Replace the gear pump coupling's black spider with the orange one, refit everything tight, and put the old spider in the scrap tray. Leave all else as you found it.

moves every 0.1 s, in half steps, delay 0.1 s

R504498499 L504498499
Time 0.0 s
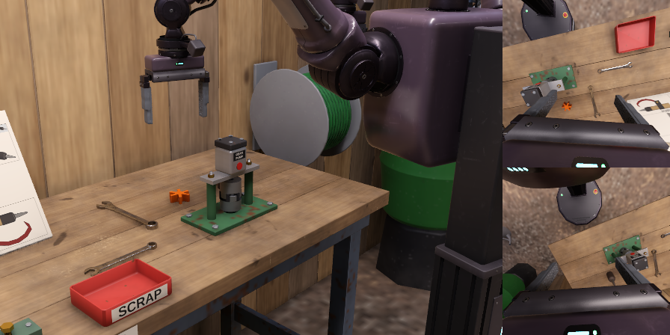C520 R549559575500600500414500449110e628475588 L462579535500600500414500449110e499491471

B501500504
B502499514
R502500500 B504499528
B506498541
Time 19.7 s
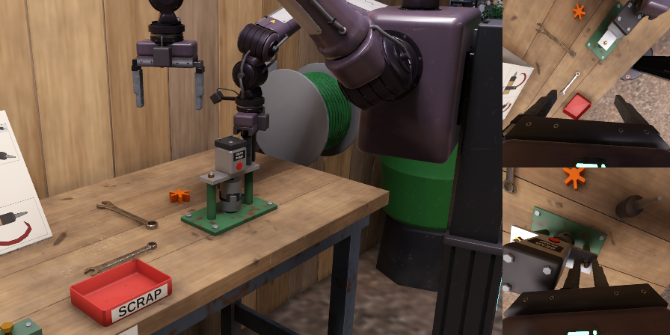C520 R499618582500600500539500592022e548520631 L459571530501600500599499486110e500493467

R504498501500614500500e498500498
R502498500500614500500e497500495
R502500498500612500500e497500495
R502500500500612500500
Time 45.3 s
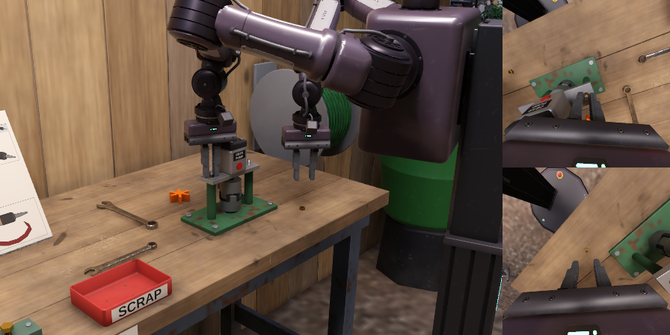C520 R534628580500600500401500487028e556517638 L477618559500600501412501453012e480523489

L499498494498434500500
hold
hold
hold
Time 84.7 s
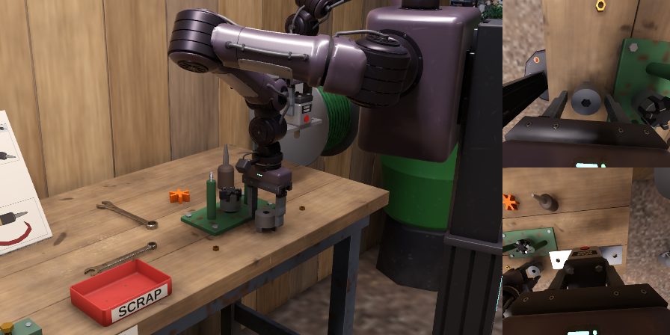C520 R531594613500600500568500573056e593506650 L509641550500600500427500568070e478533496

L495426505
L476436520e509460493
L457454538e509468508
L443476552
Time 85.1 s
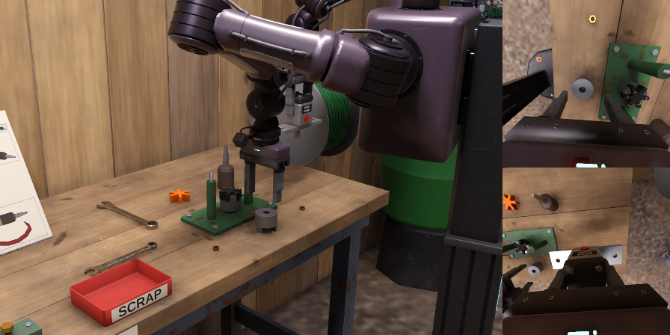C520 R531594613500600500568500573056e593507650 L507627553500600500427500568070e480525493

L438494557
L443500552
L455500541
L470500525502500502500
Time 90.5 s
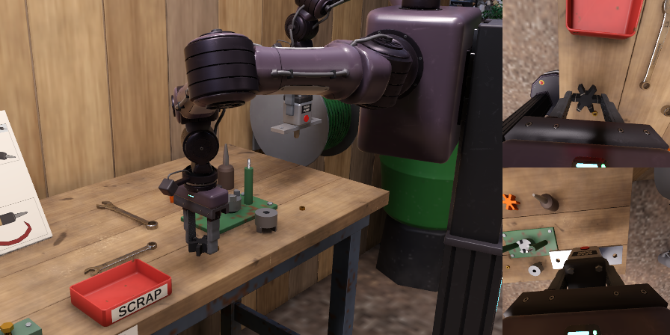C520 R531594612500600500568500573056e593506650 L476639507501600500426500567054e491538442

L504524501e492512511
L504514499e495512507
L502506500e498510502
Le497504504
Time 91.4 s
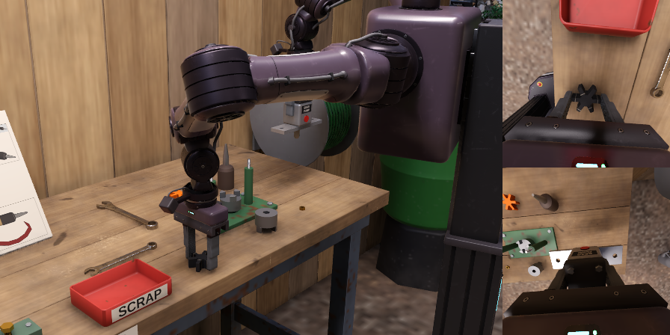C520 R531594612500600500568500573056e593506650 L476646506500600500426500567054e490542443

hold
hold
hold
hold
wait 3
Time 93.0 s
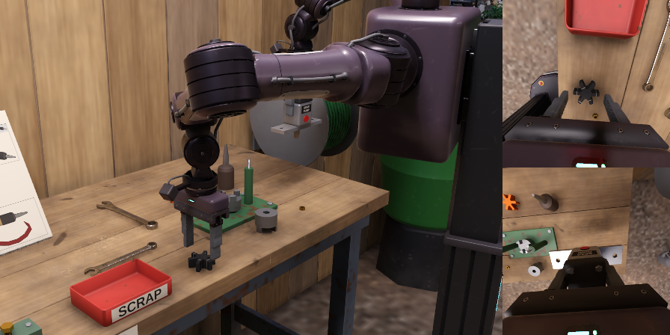C520 R531594612500600500568500573056e593506650 L476637507500600500426500567068e491539441

L500396510e506450501
L495410534500496500500e489442533
L488430559500490500500e476430561
L480458584500488500500e465432590
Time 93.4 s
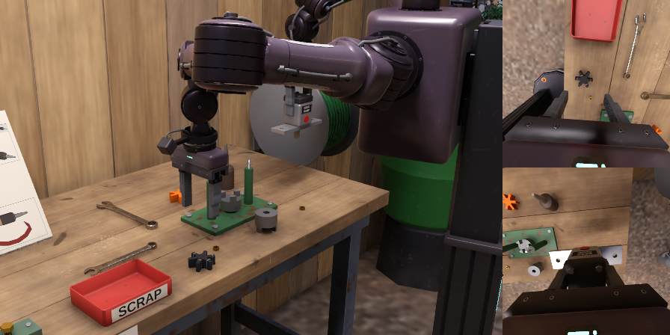C520 R531594612500600500568500573056e593507650 L475616510500600500425500566068e493530441

L474482597498486500500e461452605
L475494605500486500500
L477498606502486500500
L477498606502484500500
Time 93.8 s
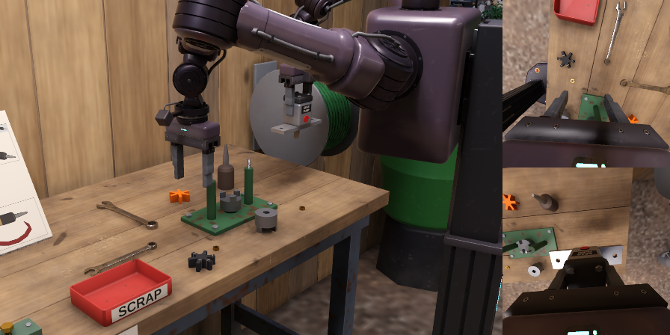C520 R531594613500600500568500573056e593507650 L469611531500600499419500558068e485519462

L477498604502484500500
L477498604500486500500
L475498605500486500500e501506616
L475498605502486502500e512508615
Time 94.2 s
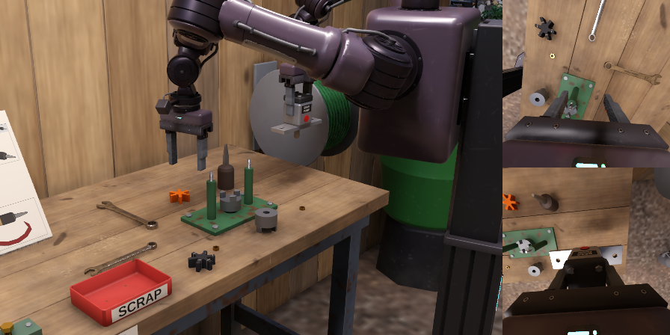C520 R531594613500600500568500573056e593507650 L464610555501600499412501548068e481519487

L475500603502484502500e519516617
L476504599502484502500
L475510593502486502500
L480532574502490500500
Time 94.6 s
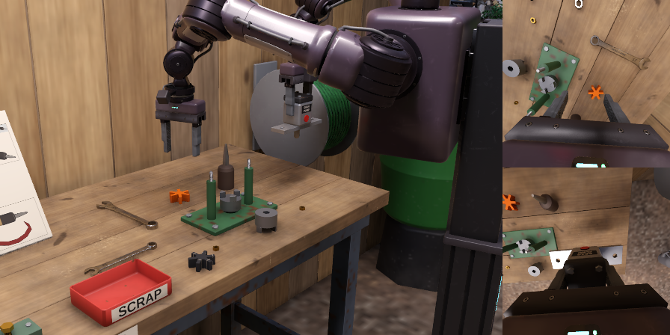C520 R531594613500600500568500573056e593506650 L458611580500600500407500538068e485522512

L486554548502494500500
L492560523502496502500
L497556504
L499544494
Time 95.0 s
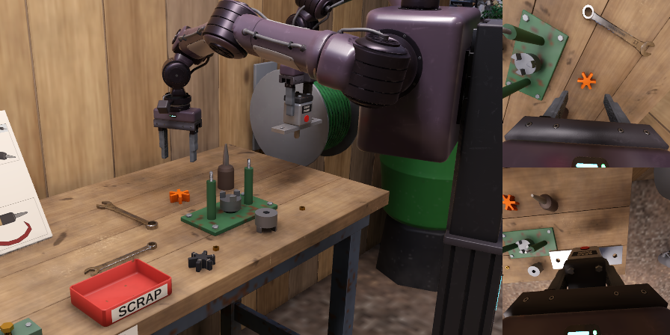C520 R531594613500600500568500573056e593506650 L455621593501600500405501532068e492533529

L501528492
L503512494
hold
hold
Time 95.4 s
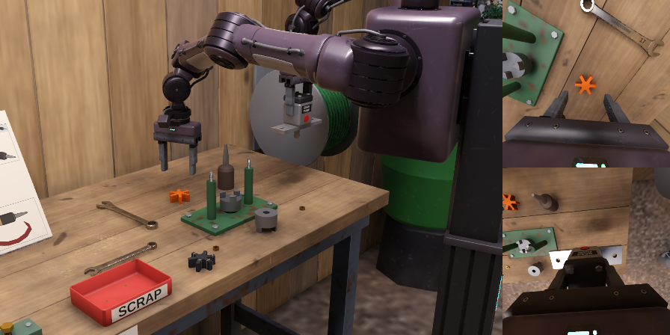C520 R531594613500600500568500574056e593506650 L454629592500600500405500532068e492537529

hold
L501498494
hold
hold
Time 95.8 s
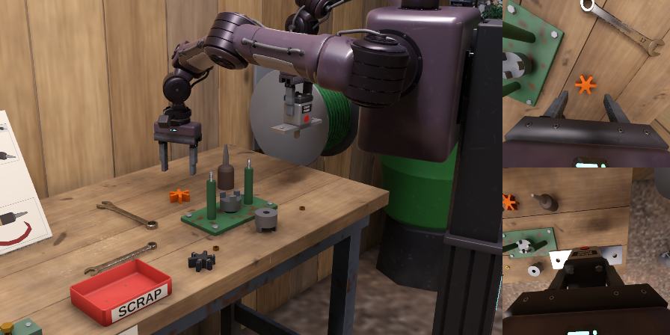C520 R531594613500600500568500573056e593506650 L454629593500600500405500532068e491537529

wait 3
L503498492
hold
L503498492
hold
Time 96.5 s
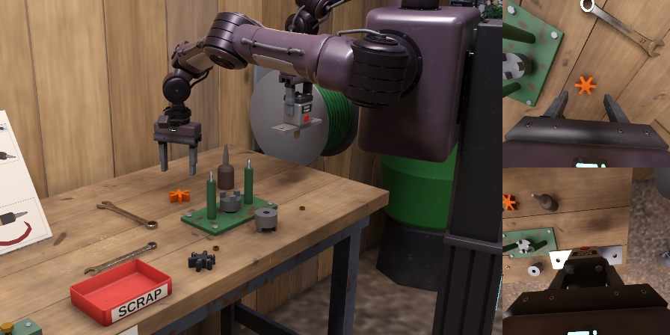C520 R531594613500600500568500573056e593506650 L454629592500600500405500532068e491537529

hold
L503512494
L503528492500498500500
L503544492
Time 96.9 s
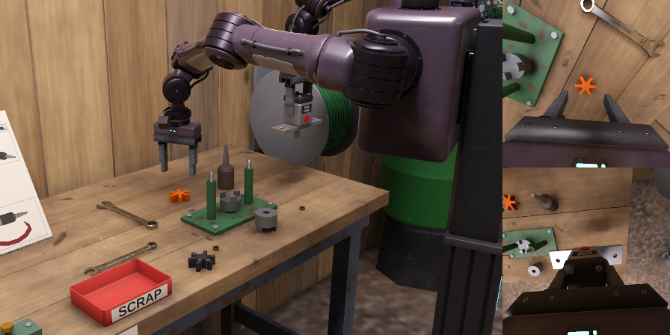C520 R531594613500600500568500573056e593506650 L454630592500600500405500532068e491538529

L503550494
L503548496
L503540494
L505530495
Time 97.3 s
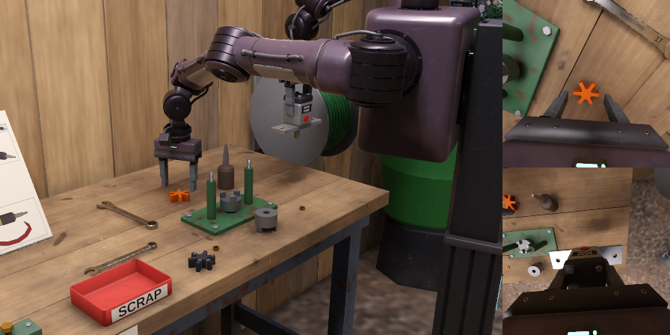C520 R531594613500600500568500573056e593506650 L454641592500600500405500531068e492545531

L503518494
L501508494
hold
hold
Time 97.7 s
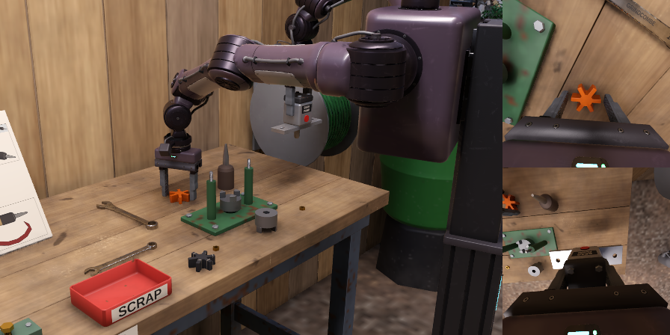C520 R531594613500600500568500573056e593506650 L454646592500600500405500531068e493549532

hold
L505498497500500500481
hold
hold
hold
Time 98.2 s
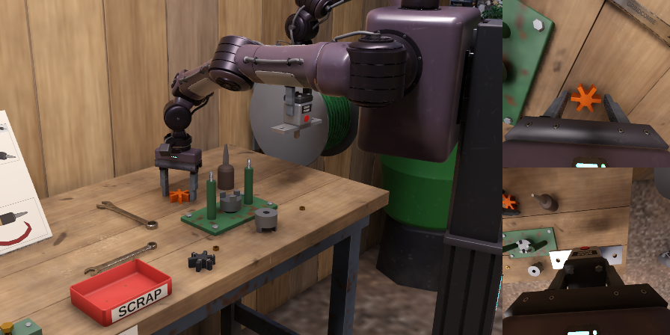C520 R531594613500600500568500573056e593506650 L455646592500600500405500531068e493549532

hold
hold
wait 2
L503480492
L503460492
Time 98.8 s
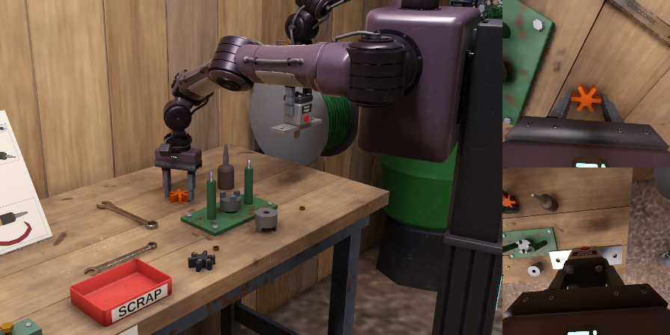C520 R531594613500600500568500573056e593506650 L455646592500600500405500531054e493549532

L503438494500502500500
L505424495500506500500
L508410491500514500500
L514404486500518500500
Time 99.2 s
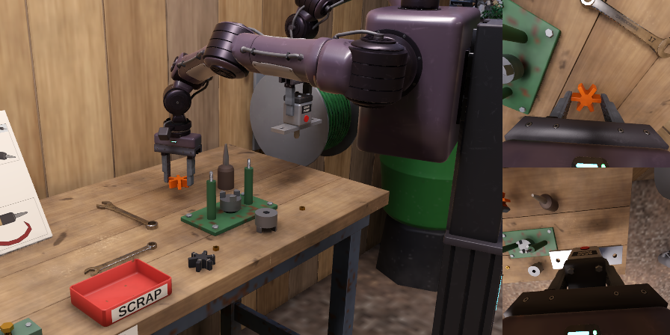C520 R531594613500600500568500573056e593506650 L455634592500600500406500533054e491540529

L530406479500522498500
L546418467498524498500e491434456
L564440454498524500500e491432444
L578464446500522500500e488448437
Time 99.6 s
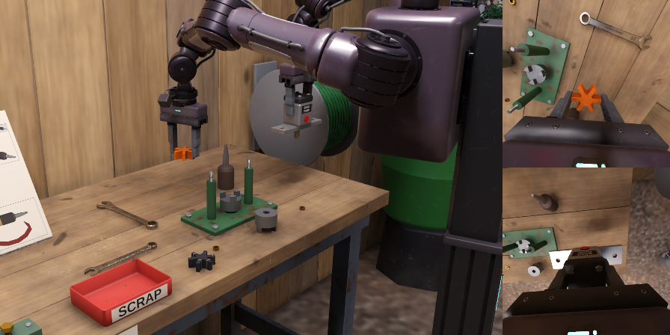C520 R531594613500600500568500573056e593507650 L460614588500600500413500548054e488525520

L586482443500520498500e488468439
L586498443500518498500e488484447
L577516448500516500500
L564532456498514500500
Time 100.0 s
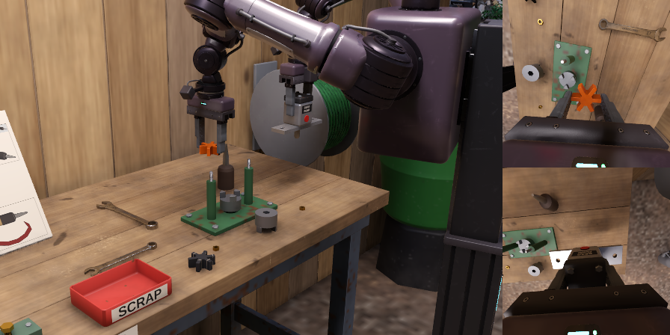C520 R531594613500600500568500573056e593507650 L478609576500600500421499562054e485516505

L543552473498510498500
L523566483
L511564492
L505552497
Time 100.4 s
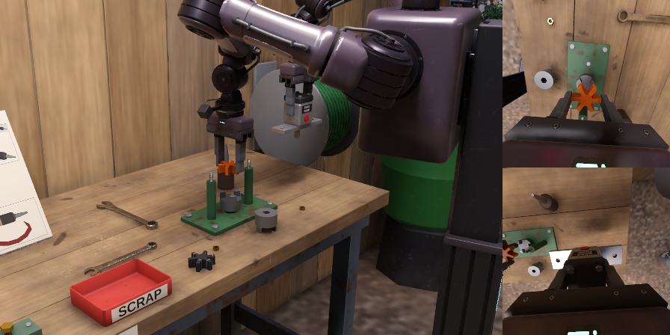C520 R531594613500600500568500573056e593507650 L488620570500600499426501567054e482521502

L501538496
L501524496
hold
L503500496
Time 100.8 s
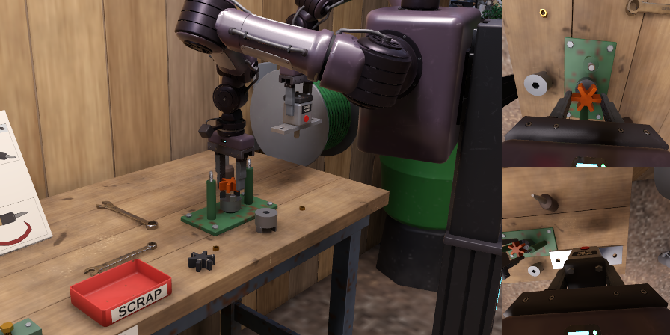C520 R531594613500600500568500573056e593507650 L488629570500600500426501567054e481527504

hold
hold
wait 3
L498498498
hold
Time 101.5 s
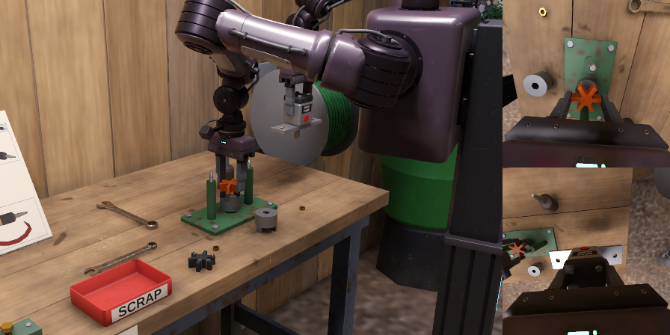C520 R531594613500600500568500573056e593507650 L489630570500600500426500567054e481527504

L500500498
hold
hold
hold
L503502496502502500500
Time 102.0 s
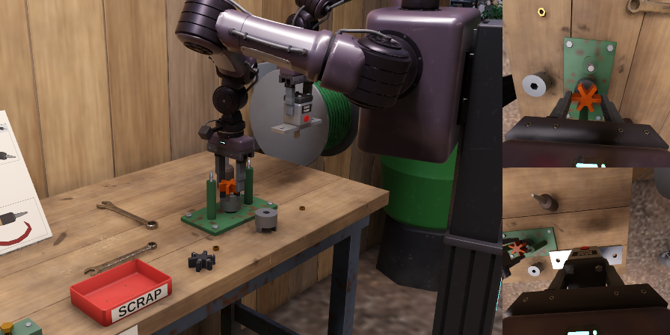C520 R531594613500600500568500573056e593507650 L488630570500600500426500567054e481527504

L502506498
L502508498
L503508496
L503508496
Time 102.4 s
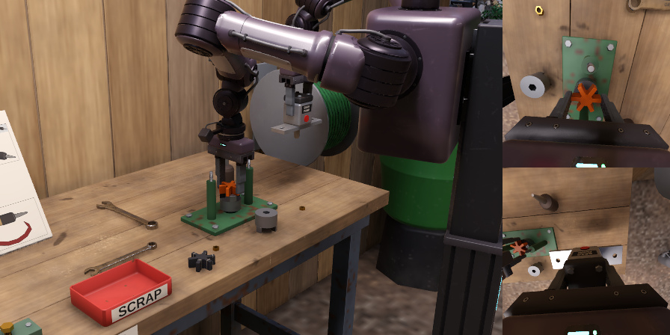C520 R531594613500600500568500573056e593507650 L488631570500600500427500568054e481528504

L503508496
L500506498
L500506498
L501508496
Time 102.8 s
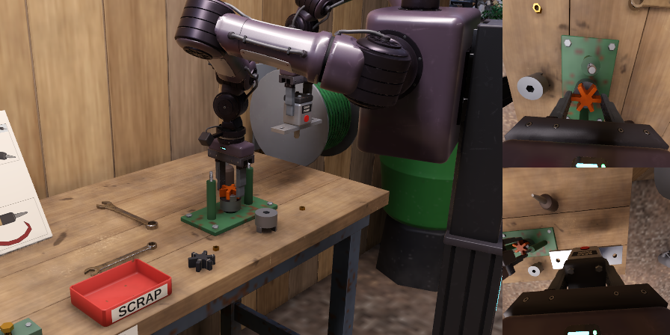C520 R531594613500600500568500573056e593507650 L488633570500600500427500568054e481529504

L503508496
hold
hold
L501498496
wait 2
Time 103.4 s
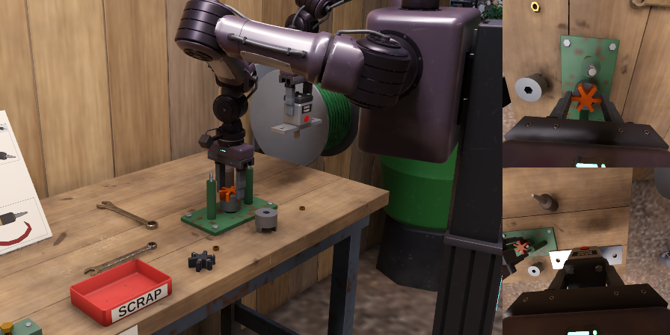C520 R531594613500600500568500573056e593507650 L488635570500600500427500568054e481530504

hold
L503498496500500500516
hold
hold
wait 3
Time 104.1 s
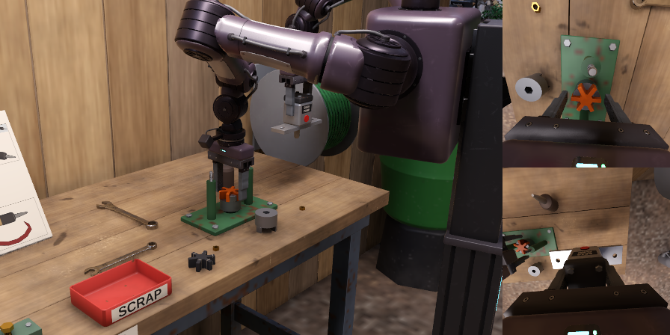C520 R531594613500600500568500573056e593507650 L488635570500600500427500568070e481530504

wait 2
L502482498
L503466496
L508458489
L517460481
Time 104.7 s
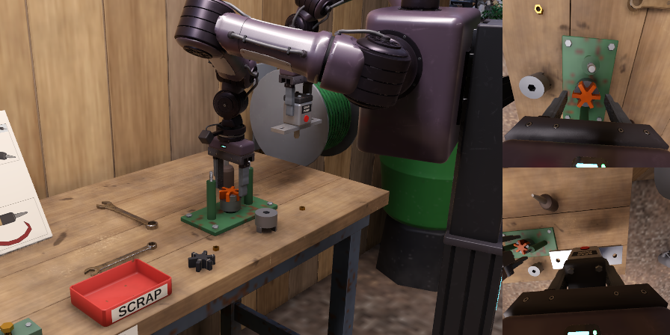C520 R531594613500600500568500573056e593507650 L489631570500600500427500568070e481528504

L534476467
L550494453
L558502443e495498469
L560504441e498498475
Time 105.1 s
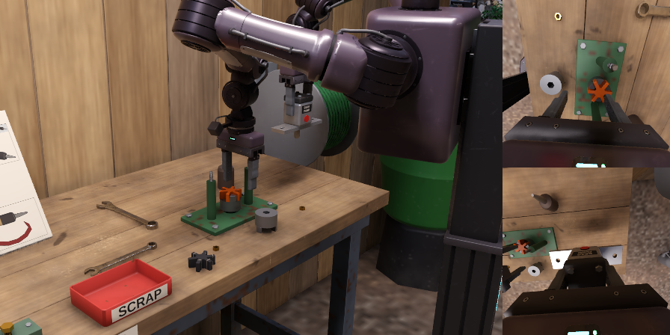C520 R531594613500600500568500573056e593507650 L495626564500600500427500568070e480525498

L553504450
L543502458
L531502469
L520502479
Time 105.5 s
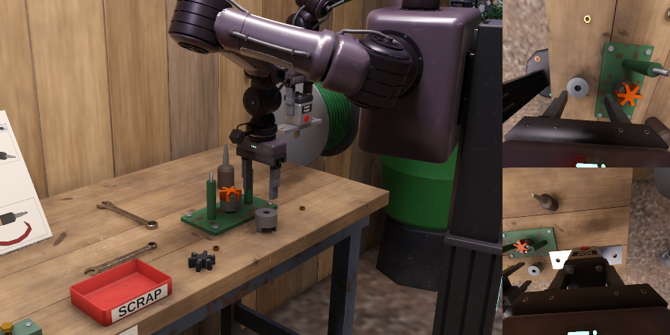C520 R531594613500600500568500573056e593507650 L507627553500600500427500568070e480525492

L510500487
hold
hold
hold
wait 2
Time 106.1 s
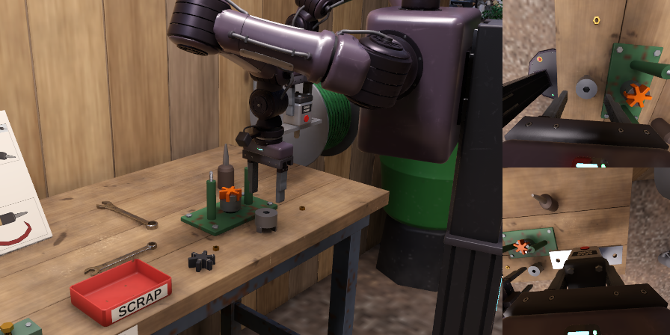C520 R531594613500600500568500573056e593507650 L509627550500600500427500568070e479526491

L502512498
L502526500
L502540500
L502546498
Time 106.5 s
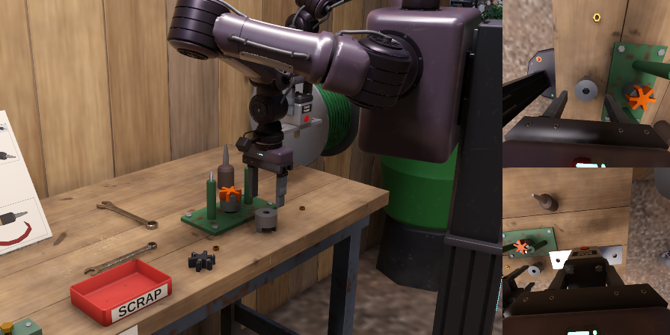C520 R531594613500600500568500573056e593507650 L510631551500600500427500568070e479528492

L503542496
L501536496e500518514
L500526498
L503518496
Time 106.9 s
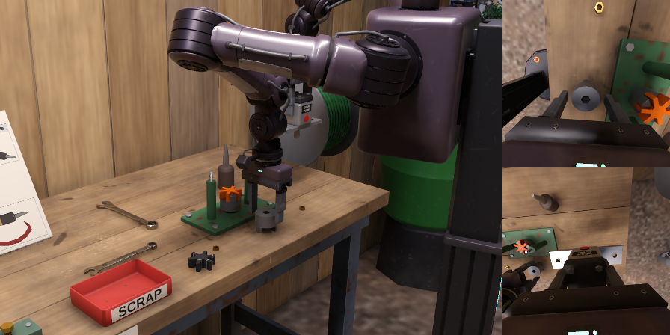C520 R531594613500600500568500573056e593507650 L509640550500600500427500568070e478533495

hold
L500502498
hold
hold
L503498496500498500460
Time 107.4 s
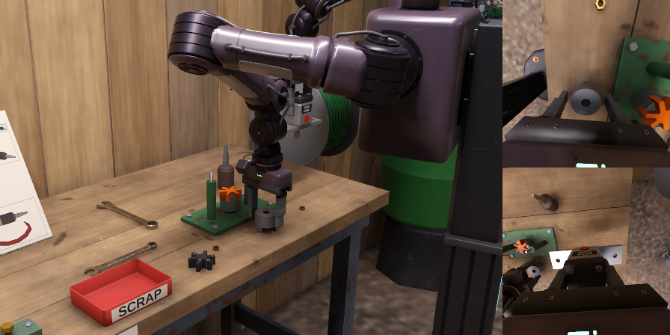C520 R531594613500600500568500573056e593507650 L510642551500600500427500568070e478535496

L503498496500498500460
L500498498500500500460
L500498498
L500498498500500502460
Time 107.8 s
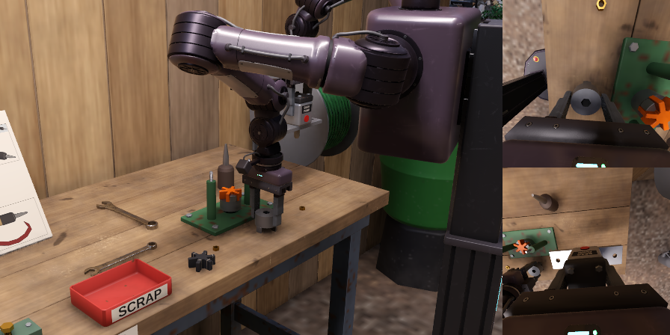C520 R531594613500600500568500573056e593507650 L510642551500600500426500568051e478535496

L503498496500500500490
L501498496502500500490
L501498496502500500490
hold
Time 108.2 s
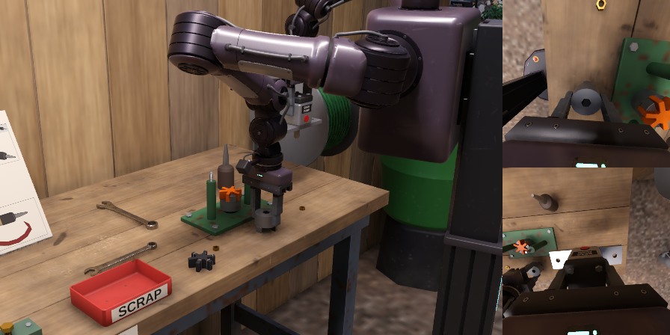C520 R531594613500600500568500573056e593507650 L510642551500600500426500568051e478535496

hold
L502498498
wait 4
L502498500
hold
hold
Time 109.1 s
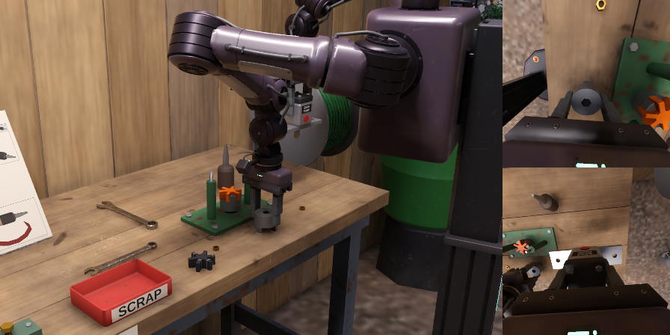C520 R531594613500600500568500573056e593507650 L510642551500600500426500568051e478535496

L502498498
hold
L502496498
L502482498
L500462498
L500442498
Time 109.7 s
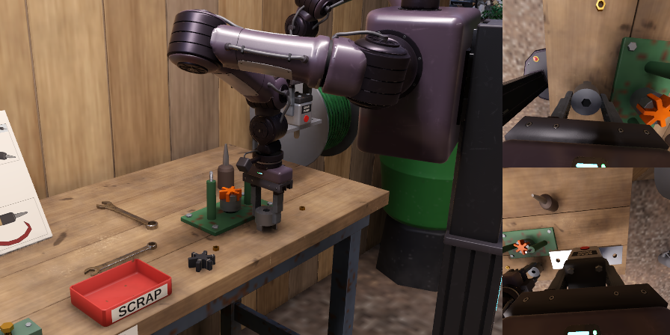C520 R531594613500600500568500573056e593507650 L510640551500600500426500568051e478534496

L500426498
L488424510
L474436524e511458498
L455458539
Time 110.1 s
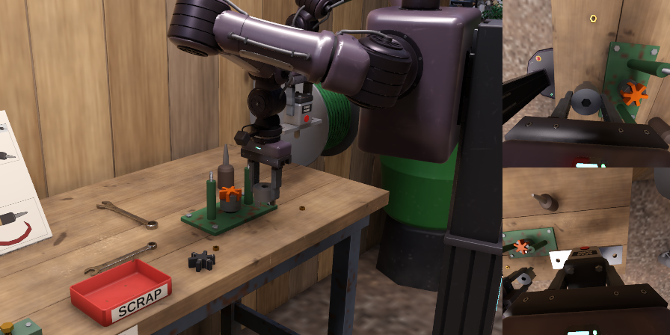C520 R531594613500600500568500573056e593507650 L508625553500600500426500568051e479526492

L443478552
L440490555
L445494550
L455498537
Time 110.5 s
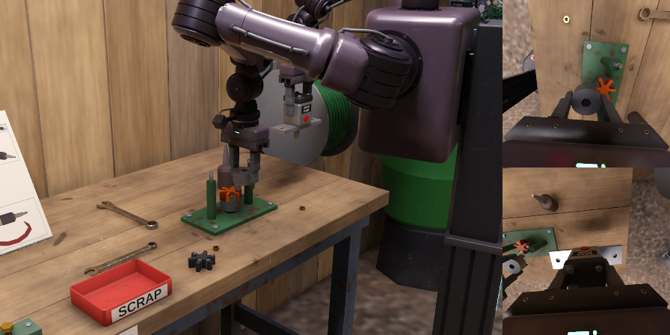C520 R531594613500600500568500573056e593507650 L495621564501600500426500568051e481523496

L467504527
L482510513
L493514505
L500508500
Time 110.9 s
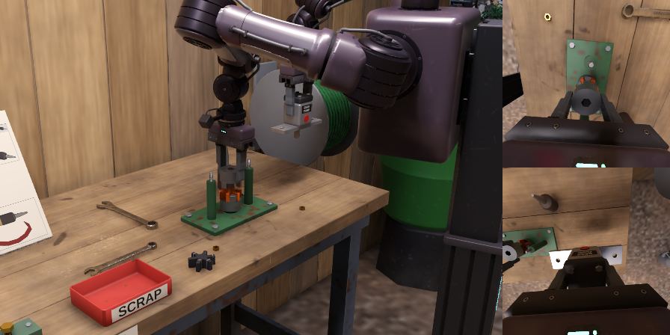C520 R531594613500600500568500573056e593507650 L488624570500600500426500568051e481524502

hold
hold
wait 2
L501498496
L501502496
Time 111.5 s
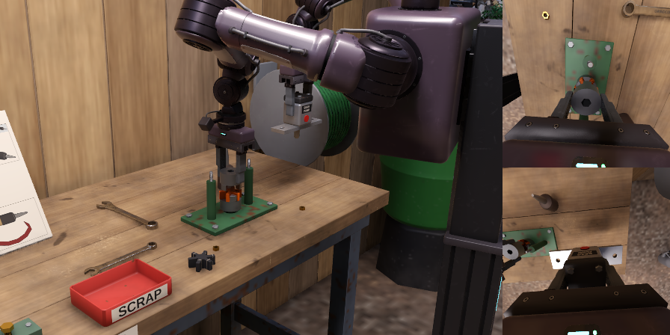C520 R531594613500600500568500573056e593507650 L488625570500600500426500568051e481525502

L501504496
L503506496
L503506496e504500513
L503506496
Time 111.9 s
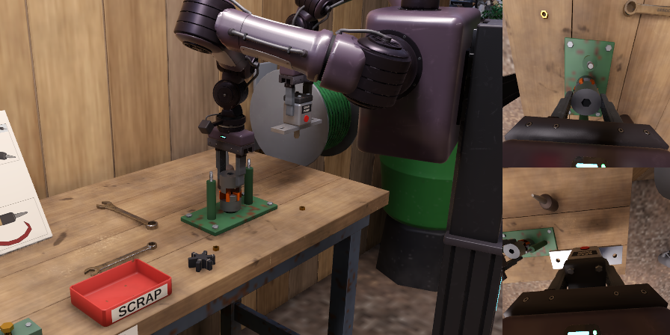C520 R531594613500600500568500573056e593507650 L488627570500600500426500568051e481526502

L500504498
L501506496
L501506496
L503504496
